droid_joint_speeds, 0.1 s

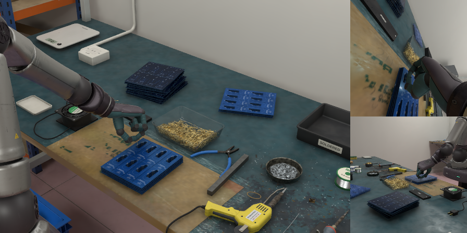R joints -55 24 -30 114 -60 36 75, 508 95 35, 4 -45 -89, 99 -9 9, 0, tips 17 40 106, 20 51 108, 7 45 63, -10 43 56, -22 42 51. Torso joints 474. Base. Camera -263 -746 821, 63 57 -53, 67 -74 -1

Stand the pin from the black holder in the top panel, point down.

[0.00, 0.01, 0.00, 0.00, -0.01, -0.01, 0.01, 1.00, 0.000, 0.000, 0.000, 0.000, 0.000, 0.000, 0.000, 0.000, 0.000, 0.000, 0.000, 0.000, 0.000, 0.000, 0.000, 0.000, 0.000, 0.000, 0.00]
